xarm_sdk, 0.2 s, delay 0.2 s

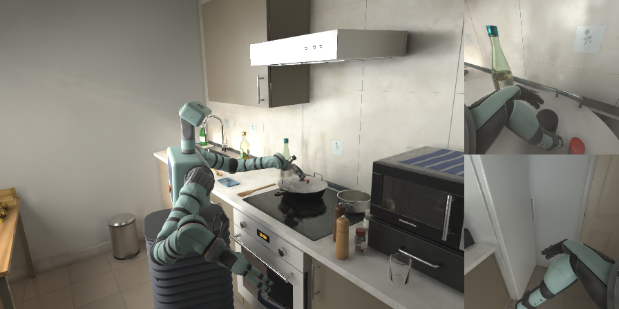R 83 -740 230, 70 15 -70, 20 -98 -1, 81, tips 13 -10 103, 18 88 104, 3 90 105. L 681 175 132, 64 -30 -71, -43 -91 0, 62, tips 13 -2 105, 17 -77 105, 4 -76 105. Base. Camera -143 -1407 741, 24 94 -26, 96 -27 -5
right.set_servo_cartesian([82.9, -740.0, 230.4, -179.5, -45.8, 11.0])
right.set_gripper_position(850)
right.move_thumb(13.0, -10.5, 103.1)
right.move_index(17.6, 88.5, 104.5)
right.move_middle(3.1, 89.5, 105.3)
left.set_servo_cartesian([681.0, 175.0, 132.0, 179.9, -45.2, -25.1])
left.set_gripper_position(659)
left.move_thumb(12.7, -1.5, 104.6)
left.move_index(17.5, -76.9, 105.3)
left.move_middle(3.8, -76.4, 105.2)
base.move(0.0, 0.0, 0.0)

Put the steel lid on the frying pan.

right.set_servo_cartesian([82.6, -739.7, 230.6, -179.5, -45.9, 11.0])
right.move_thumb(12.9, -10.9, 103.8)
right.move_index(17.6, 89.2, 104.5)
right.move_middle(3.1, 89.7, 105.3)
left.set_servo_cartesian([647.0, 195.3, 183.3, 180.0, -45.2, -25.1])
left.move_thumb(12.7, -0.8, 104.6)
left.move_index(17.2, -76.5, 104.9)
left.move_middle(3.8, -76.5, 105.2)
base.move(0.0, 0.1, 0.0)
